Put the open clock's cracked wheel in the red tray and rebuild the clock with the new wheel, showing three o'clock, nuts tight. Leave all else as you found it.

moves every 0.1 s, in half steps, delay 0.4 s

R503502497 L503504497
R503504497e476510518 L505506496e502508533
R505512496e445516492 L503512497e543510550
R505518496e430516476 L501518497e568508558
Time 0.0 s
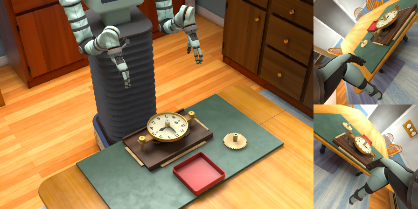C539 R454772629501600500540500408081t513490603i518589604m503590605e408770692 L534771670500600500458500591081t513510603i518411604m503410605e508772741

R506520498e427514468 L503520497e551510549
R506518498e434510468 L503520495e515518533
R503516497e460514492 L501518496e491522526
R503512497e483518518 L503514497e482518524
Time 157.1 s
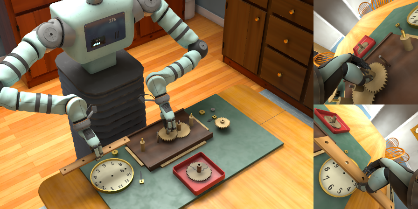C539 R433782524500600500557500418027t513519604i518559605m504559605e348715538 L501797573500600495442504582009t513471604i521448605m505450604e537750651

Lt500498500i500502500m500501500
Lt501500500i501499500m500499500
Lt500501500i500499500
Lt500501500i500498500m500498500
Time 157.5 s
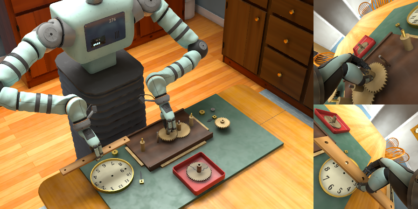C539 R433782524500600500557500418027t512519604i518558605m504559605e348715538 L501797573500600495442504582010t513471604i520448605m505450604e537750651

Lt500502500i500497500m500497500
Lt500505500i500494500m500494500
Lt500507500m500493500
Rt503519495i499488497 Lt500506500
Lt500504500m500496501
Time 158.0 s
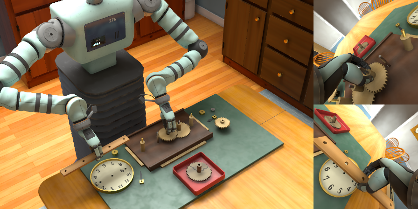C539 R433782524500600500557500418027t511519604i517558605m504559605e348715538 L501797573500600495442504582013t513473604i521446605m505449605e537750651

hold
hold
hold
hold
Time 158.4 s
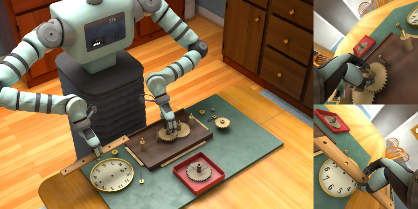C539 R433782524500600500557500418027t512519604i517558605m504559605e348715538 L501797573500600495442504582025t513479604i521440605m505442605e537750651

L499498503e506490494
L499484503
L501466502
L501446502
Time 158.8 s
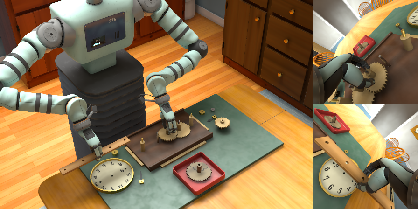C539 R433782524500600500557500418027t512519604i516559605m504559605e348715538 L501797573500600495442504582028t512481604i521440605m505440605e537750651

L501430502
L501426502e513472481
L508430504
L533450511
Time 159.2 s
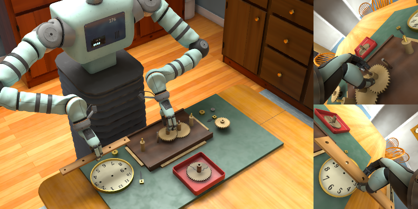C539 R433782524500600500557500418027t512519604i516559605m504559605e348715538 L501791573500600495442504582028t512481604i521440605m505440605e538749650

L560476517502500499500
L582500523
L592518526502500499500
L594524527503500501500
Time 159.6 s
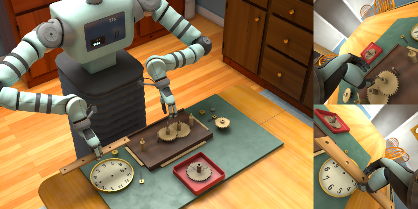C539 R432782524500600500557500418027t512519604i516559605m504559605e348715538 L503775573500600494443505582028t512481604i521440605m505440605e541744648

L594526525503500501500
L592528526502500499500
L592530526502500499500
L589532525502500499500e514468538
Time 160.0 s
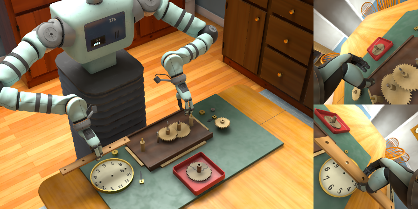C539 R433782524500600500557500418027t512519604i516559605m504559605e348715538 L521776578500600496443503582028t512481604i521440605m505440605e549737660

L589534525502500499500
L584536522502500499500
L574534521
L548534514
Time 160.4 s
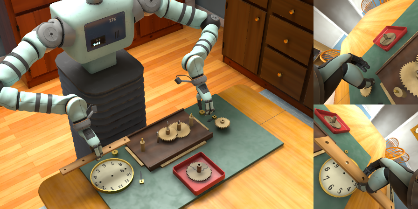C539 R433782524500600500557500418027t512519604i516559605m504559605e348715538 L542782584500600498443501582028t512481604i521440605m505440605e553731673

L524530509501498497500
L508520504
L501508502500500500500
hold
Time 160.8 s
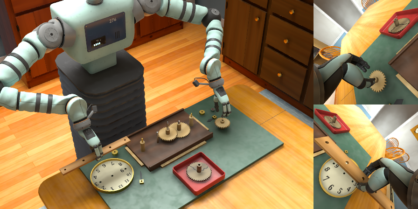C539 R433782524500600500557500418027t512519604i516559605m504559605e348715538 L560789588499600499443500582028t512481604i521440605m505440605e554727679

hold
hold
hold
hold
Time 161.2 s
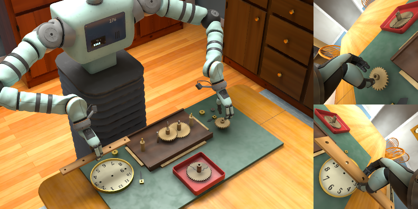C539 R433782524500600500557500418027t512519604i516559605m504559605e348715538 L562793589500600500443500582028t512481604i521440605m505440605e553729679

L497500499
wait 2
L499502503
hold
L499504503
L496518501
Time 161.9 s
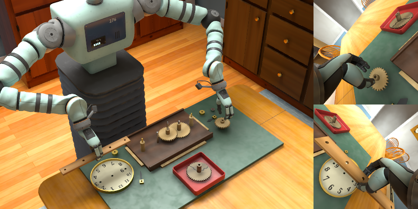C539 R433782524500600500557500418027t512519604i516559605m504559605e348716538 L561793588500600500443500582028t512481604i521440605m505440605e553729679

L496532501
L499536503
L499532503
L499520503
L501508502
hold
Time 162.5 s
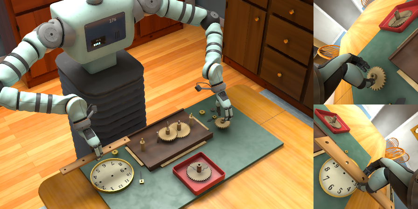C539 R433782524500600500557500418027t512519604i516559605m504559605e348716538 L561796588500600500443500582028t512481604i521440605m505440605e552731679

hold
Lt500498500i499503500m500503500
Lt500492500i499509500m500509500
Lt500494500i500506500m500505500
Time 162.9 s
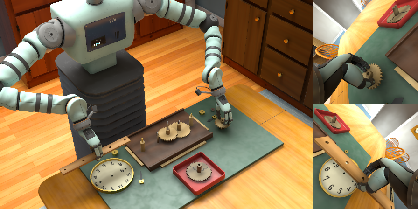C539 R433782524500600500557500418027t512519604i516559605m504559605e348715538 L561801589500600500443500582028t512481604i521440605m505440605e551733678

Lt501495499i500502499m500503499
Lt500500501i500502500m500503500
Lt500498500i500504500m500505500
hold
Lt500495500i500504500m500504500
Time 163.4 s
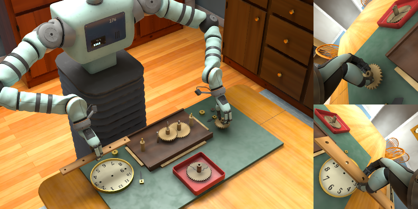C539 R433782524500600500557500418027t512519604i516559605m504559605e348715538 L561801589500600500443500582016t513475604i520446605m505446606e551733678

Lt500495499i499502499m500502499
Lt501489496i499504498m500504497
Ri501488497m499494499 L498500501t502484494i499506497m500506496
L498490501t501486495
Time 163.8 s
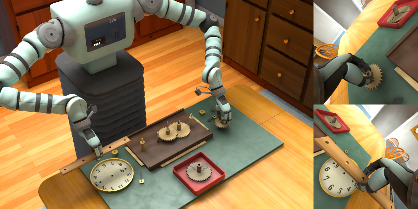C539 R433782524500600500557500418027t512519604i516559605m504559605e348716538 L561801589500600500443500582013t513475605i520449605m505450606e551733678

L499474503i499508498m499507498
L499452503m499507497
L489436499
L463434489
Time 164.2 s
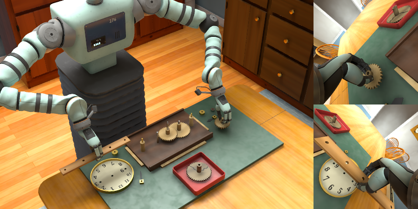C539 R433782524500600500557500418027t512519604i517559605m504559605e348716538 L561800589500600500443500582010t513472604i520449605m506450605e551733678

L437438478e509476476
L418446473
L409454472
L407460470
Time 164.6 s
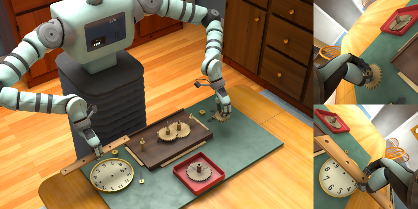C539 R433782524500600500557500418027t512519604i518559605m503559606e348715538 L559788588500600500443500582009t513472604i521450605m505450605e553728680

L407464470
L404468469
L403472470
L400478468
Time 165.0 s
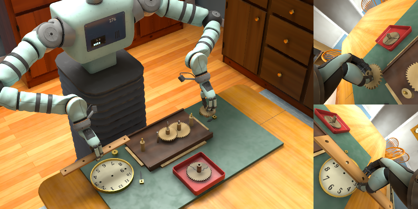C539 R433782524500600500557500418027t512519604i518559605m503559606e348715538 L541776582500600500442500582009t513472604i521450605m505450605e554727672

L400484468
L402492468e461506407
L404504469
L416530474
